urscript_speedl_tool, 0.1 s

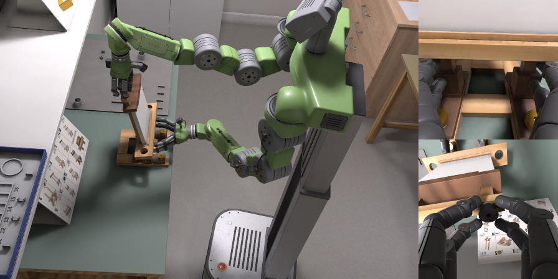R -195 1165 1211, 2 100 -1, -13 0 -99, 17, tips 18 -16 147, 18 17 146, -18 17 146, -18 -17 147. L -88 1480 1281, -98 21 -1, -1 0 100, 124, tips 19 70 146, 18 -70 147, -18 -70 147, -18 70 147. Base. Camera 1579, 7 76 65, 100 -10 0

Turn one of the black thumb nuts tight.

speedl(in_tool([0.001, -0.005, 0.003, 0.01, 0.01, -2.00]), a=5) # right
rq_move(220) # right
set_thumb([0.000, 0.000, 0.000]) # right
set_index([0.000, 0.000, 0.000]) # right
set_middle([0.000, 0.000, 0.000]) # right
set_ring([0.000, 0.000, 0.000]) # right
speedl(in_tool([0.000, 0.000, 0.000, 0.00, 0.00, 0.00]), a=5) # left
rq_move(6) # left
set_thumb([0.000, 0.000, 0.000]) # left
set_index([0.000, 0.000, 0.000]) # left
set_middle([0.000, 0.000, 0.000]) # left
set_ring([0.000, 0.000, 0.000]) # left
set_base([0.000, 0.000, 0.00])
